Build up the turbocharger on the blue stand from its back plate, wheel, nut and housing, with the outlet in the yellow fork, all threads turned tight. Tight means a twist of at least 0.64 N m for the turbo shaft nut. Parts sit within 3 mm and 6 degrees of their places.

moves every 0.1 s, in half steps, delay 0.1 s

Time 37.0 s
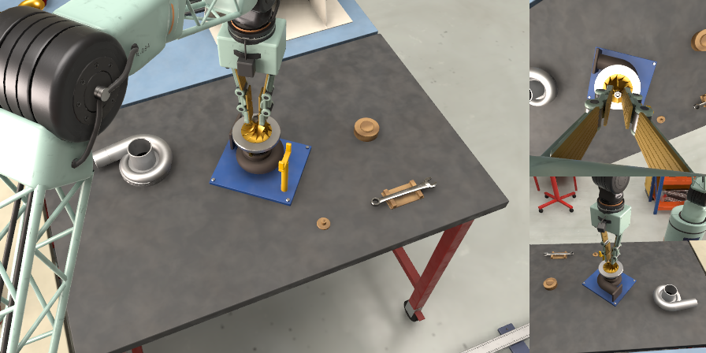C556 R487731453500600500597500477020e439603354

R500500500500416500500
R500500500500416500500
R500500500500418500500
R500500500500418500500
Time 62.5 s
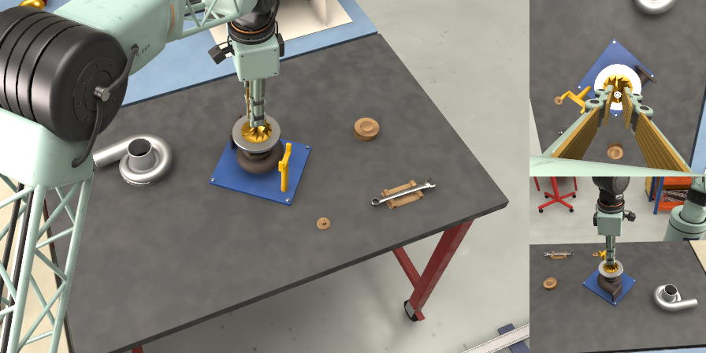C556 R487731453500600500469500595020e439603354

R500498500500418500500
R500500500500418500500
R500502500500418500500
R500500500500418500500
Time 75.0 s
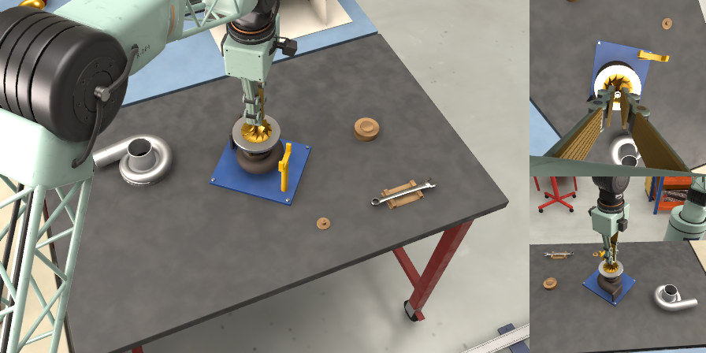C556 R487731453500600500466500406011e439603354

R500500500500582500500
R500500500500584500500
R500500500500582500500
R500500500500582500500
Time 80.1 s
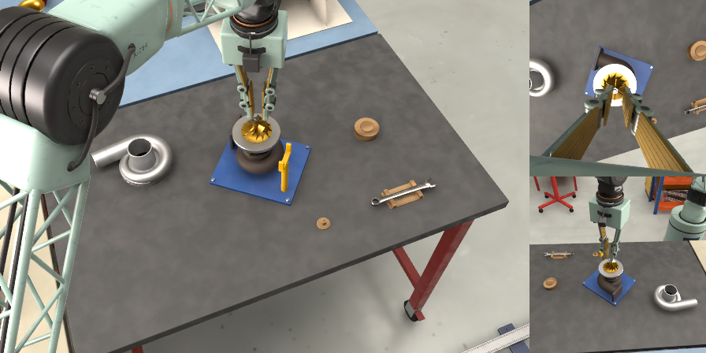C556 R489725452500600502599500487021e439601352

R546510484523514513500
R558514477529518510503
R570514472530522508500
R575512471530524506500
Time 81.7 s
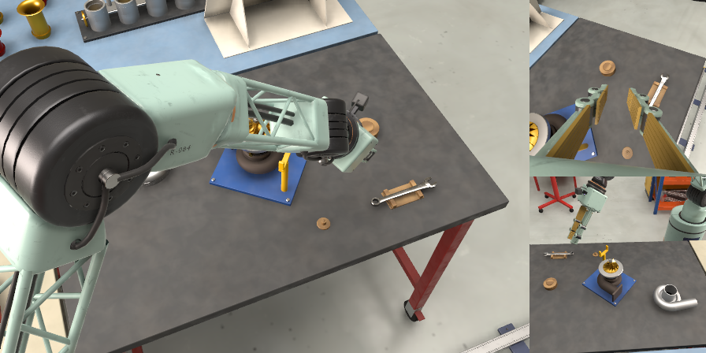C556 R543734432533578553569518430042e453590323

R543552480498528484500
R526542486499518486500
R515536486498514490500
R514534491498514492500
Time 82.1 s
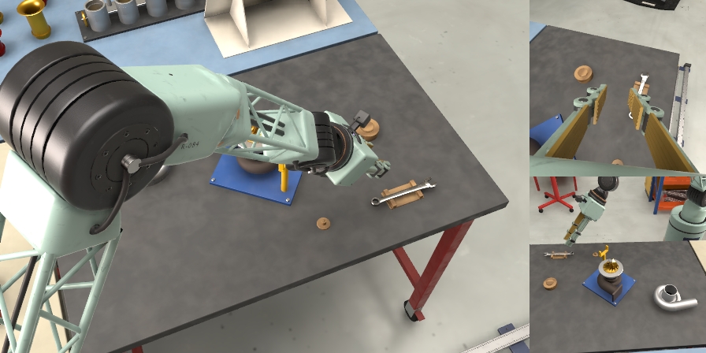C556 R552743429548575546557513419046e455594329

R516532490498514492500
R523538491498514490503
R532560489495520485500
R537572483494526483504
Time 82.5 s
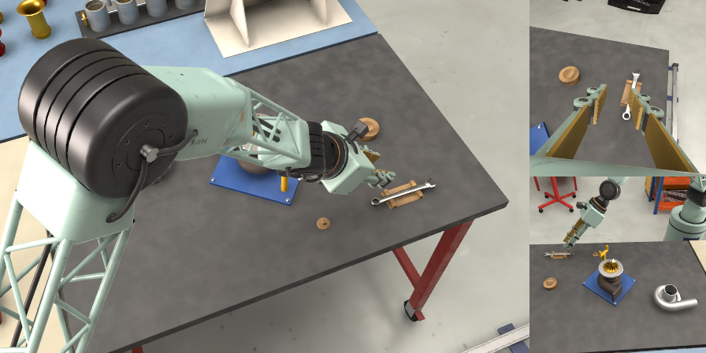C556 R556750427557572539549509413046e457598335

R531564485492524483500
R522542489493518487500
R509520496494510493500
hold
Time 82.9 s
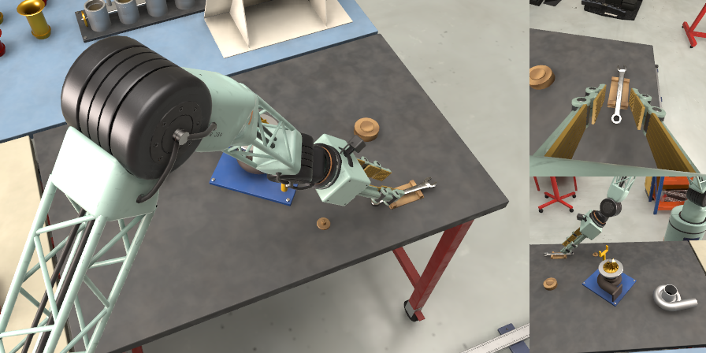C556 R562762425568568528537501407050e461608347

R500498500500502498500
hold
hold
R515514501500500500486
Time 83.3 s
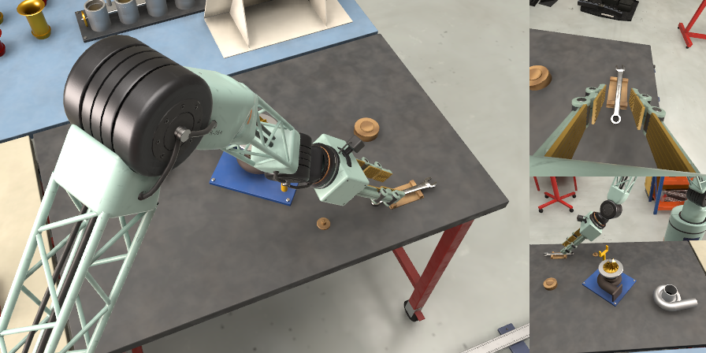C556 R562762424569567526535500406050e461609348

R528530504500502500480
R534536507
R529528510500500498480
R526524508
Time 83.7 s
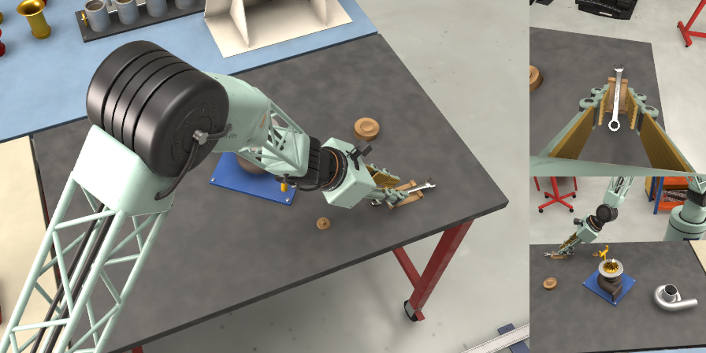C556 R568768425569568525534500406026e465613351

R523522509
R513512503
hold
hold
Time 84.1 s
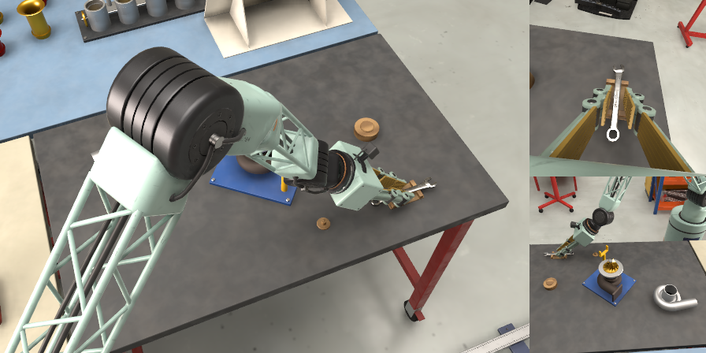C556 R572772427569567525535499406026e469618353

hold
R500500500500500500474
hold
hold
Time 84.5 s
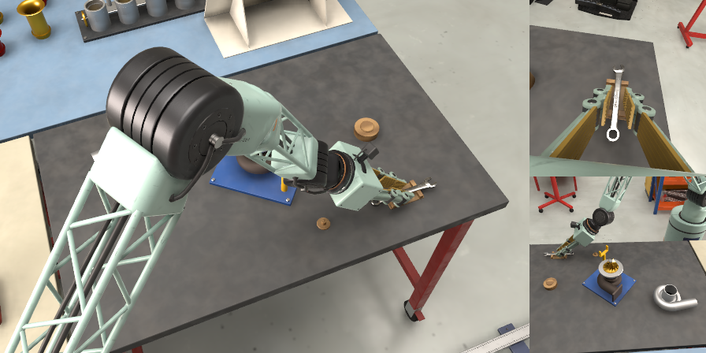C556 R571771427570567525535500406021e469618353

hold
hold
hold
hold
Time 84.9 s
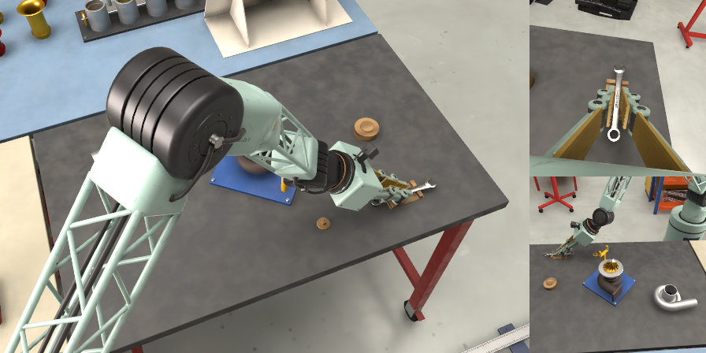C556 R571771427570567525535500406012e469618353

hold
R498466502
R493432504
R477408509500500502500
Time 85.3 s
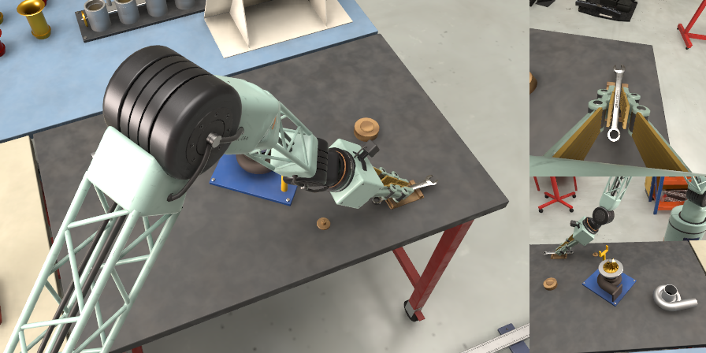C556 R571767427570567526535500406012e468617352

R465404518
R456400524500500500500
R450400525500498500500
R441410532
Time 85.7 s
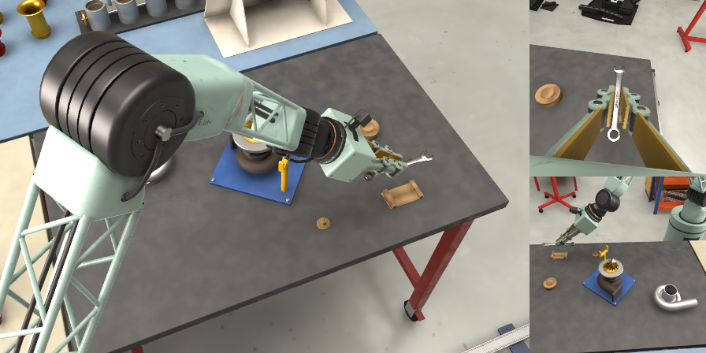C556 R563746431569567527535500406012e458605345

R432418536
R419436543500500502500
R412456548500498502500
R405476552
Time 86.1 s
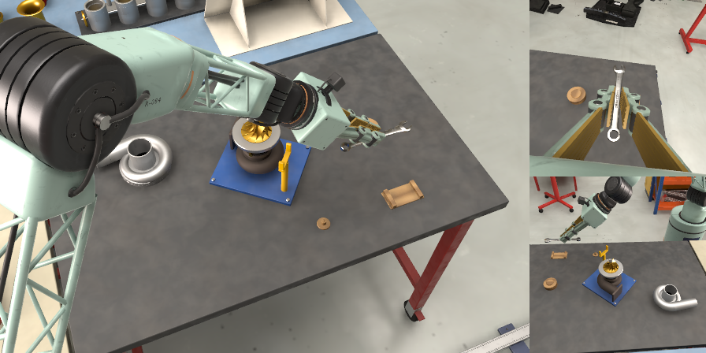C556 R548730439568568527536501407012e444596340

R401490553502498500500
R399496553
R401498553
R401496553
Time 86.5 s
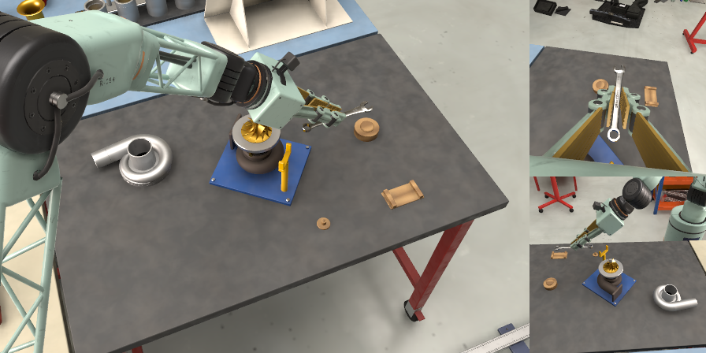C556 R527727450569567529537502407012e433594344

R405492550500498502500
R419490543
R441492532
R471498519500498502500
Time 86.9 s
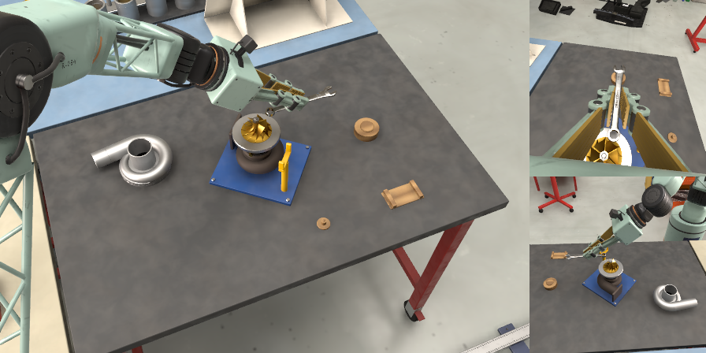C556 R508725460568567529538502407012e422594348

R491500506
hold
hold
R486506491
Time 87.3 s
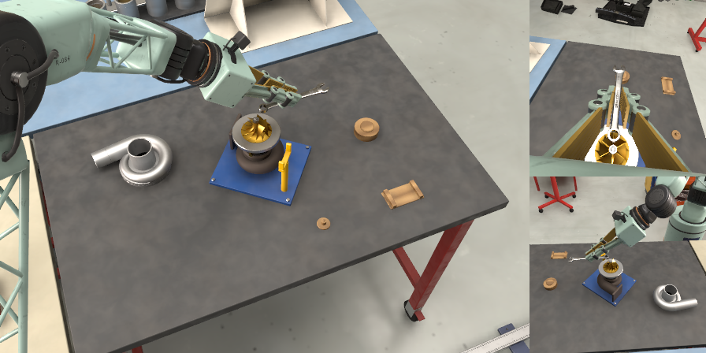C556 R505725461568567530538503408012e421594349

R472514486
R477518487
R488522494
R498520498
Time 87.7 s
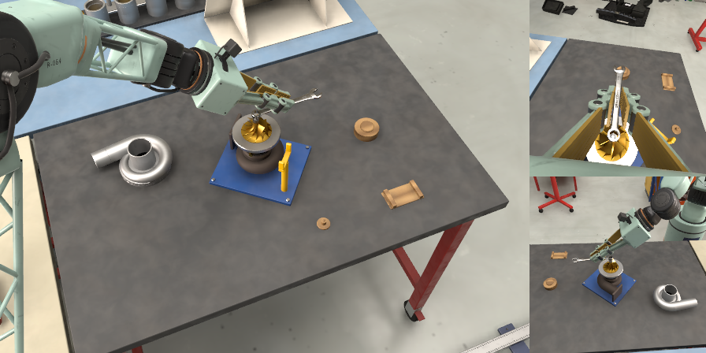C556 R501728459568567530538503408012e419593348

R500514500
hold
R502502502
R500500502
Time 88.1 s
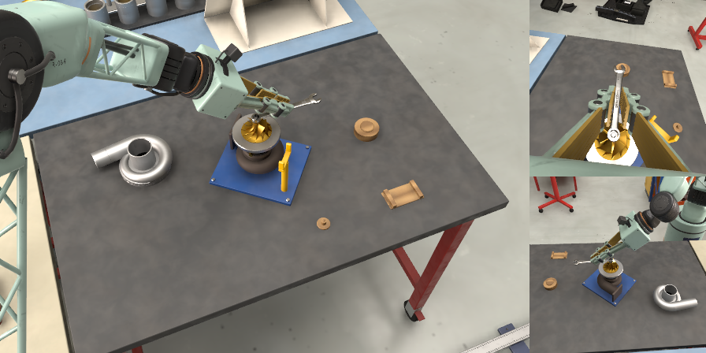C556 R501731459568567530538502408012e419595350

hold
hold
R498500500502500498500
R496500501
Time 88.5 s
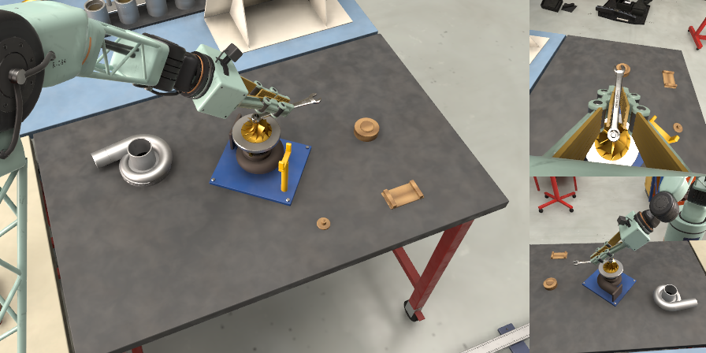C556 R501731459568567530538503408012e419595350

hold
R498502498
hold
R499500496
R499500496500500498500
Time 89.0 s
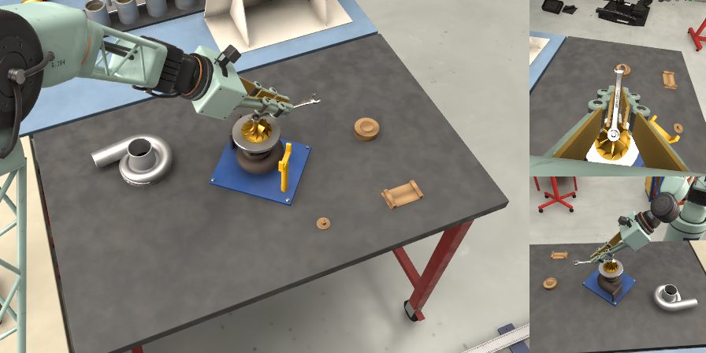C556 R501731459568567530538503408012e419595350

hold
R500502498
R502502498500500500500
R502500500
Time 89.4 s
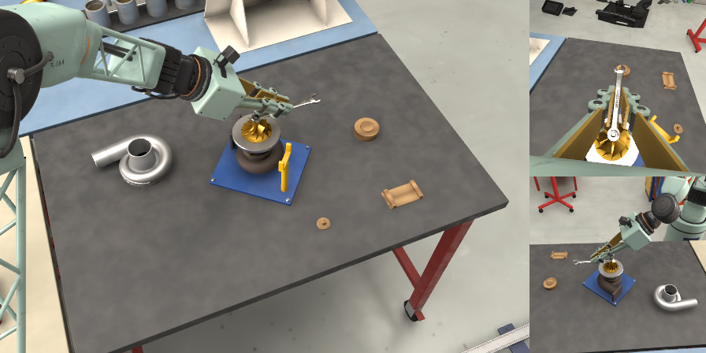C556 R501731459569566530538502408012e419595350

hold
R500500502
R500502500
R500506500
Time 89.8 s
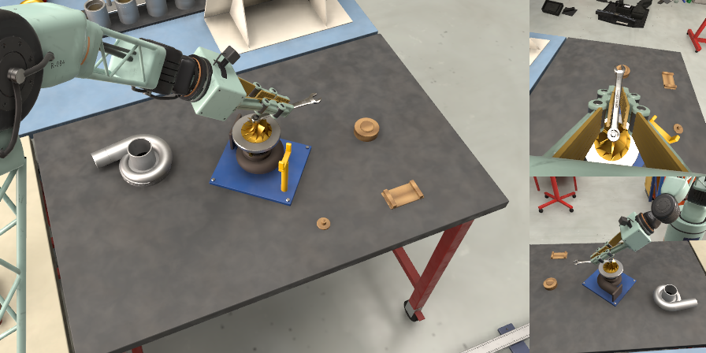C556 R501731459569566530538503408012e419595350

R500504500500500500500
hold
hold
R500500500
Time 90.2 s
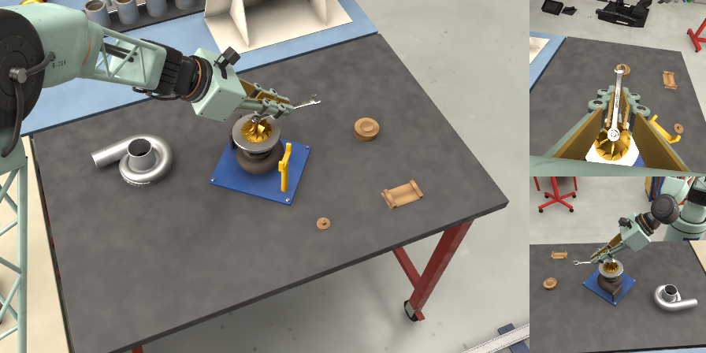C556 R501732459569566530538503408012e419595351

R500500498500502500500
R501500496500510500500
R504500491500518500500
R504500489500524500500
R503500487500524498500
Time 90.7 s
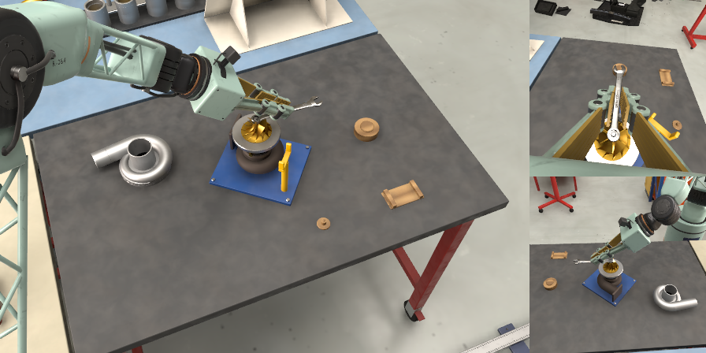C556 R502732458570566526532503405012e419596352

R503500487500526498500
R503500485500528498500
R501500485500528498500
R500500484502528498500
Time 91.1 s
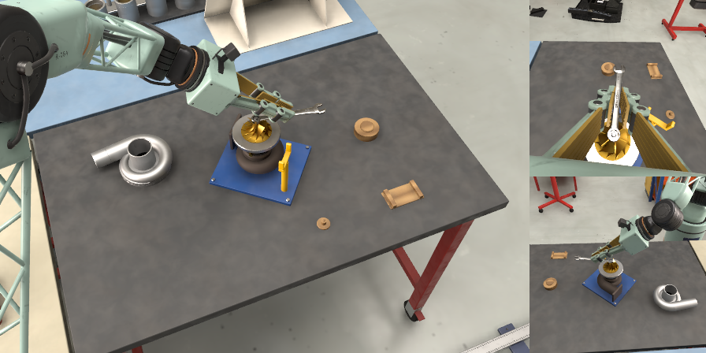C556 R502732455573567513516502401012e418599357

R500500484502528498500
R500500484500528498500
R499500486500524498500
R499500488500518498500
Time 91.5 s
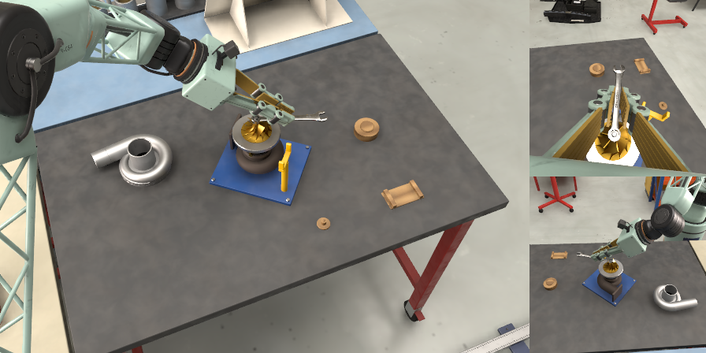C556 R502732453575566501499503400012e417603362

R500500490500514498500
hold
hold
R502500500500494502500
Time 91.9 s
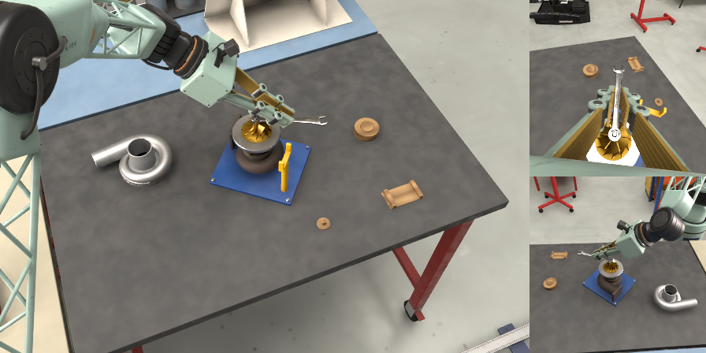C556 R502732452575566496492502400012e417605364

R501502506501482504500
R501500506501484504500
R501498504
R500492502
